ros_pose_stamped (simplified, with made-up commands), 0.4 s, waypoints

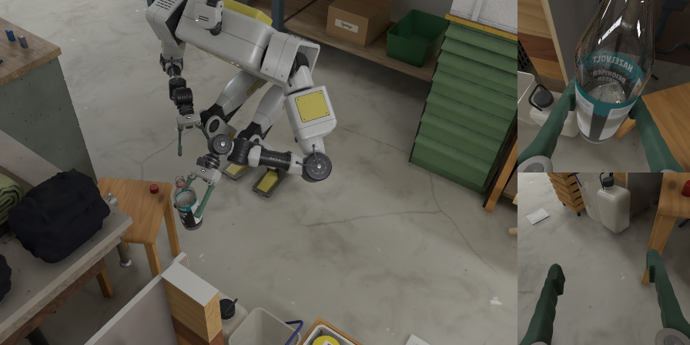R 410 -12 461, 50 71 -50, 82 -58 1, 123. L 752 273 593, 85 11 -51, 10 -99 -4, 69. Camera 1532 1168 1923, -57 -43 -70, -60 80 0
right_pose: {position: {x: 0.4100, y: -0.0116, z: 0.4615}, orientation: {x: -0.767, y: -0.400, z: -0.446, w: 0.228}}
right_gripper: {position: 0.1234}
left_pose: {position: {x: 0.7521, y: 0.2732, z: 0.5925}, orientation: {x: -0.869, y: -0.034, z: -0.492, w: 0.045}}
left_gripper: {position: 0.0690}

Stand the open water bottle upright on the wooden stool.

right_pose: {position: {x: 0.4098, y: -0.0117, z: 0.4616}, orientation: {x: -0.767, y: -0.400, z: -0.446, w: 0.228}}
left_pose: {position: {x: 0.7723, y: 0.1187, z: 0.5824}, orientation: {x: -0.854, y: -0.001, z: -0.521, w: 0.005}}
left_gripper: {position: 0.0591}
